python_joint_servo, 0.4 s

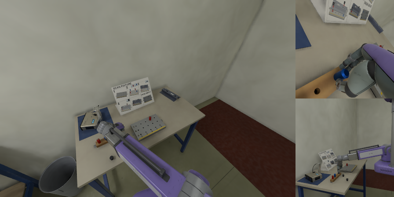R joints -33 80 86 -37 -76 88, 604 236 53, 0 0 -100, 68 -73 0, 24, tips 15 28 122, 24 66 123, 6 67 123, -9 31 78, -19 32 70. Torso joints 709. Base. Head -16 39. Camera 38 148 840, 74 -22 -63, -28 -96 0
arm.servo_j([-0.579, 1.402, 0.086, -0.653, -1.334, 1.535])
arm.gripper.move(0.024)
arm.move_thumb(0.015, 0.028, 0.122)
arm.move_index(0.024, 0.066, 0.123)
arm.move_middle(0.006, 0.067, 0.123)
arm.move_ring(-0.009, 0.031, 0.078)
arm.move_little(-0.019, 0.032, 0.070)
torso.move(0.709)
base.move(0.000, 0.000, 0.000)
head.move(-0.285, 0.686)

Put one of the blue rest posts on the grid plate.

arm.gripper.move(0.013)
arm.move_thumb(0.015, 0.031, 0.122)
arm.move_index(0.024, 0.061, 0.122)
arm.move_middle(0.006, 0.061, 0.123)
arm.move_little(-0.018, 0.033, 0.070)
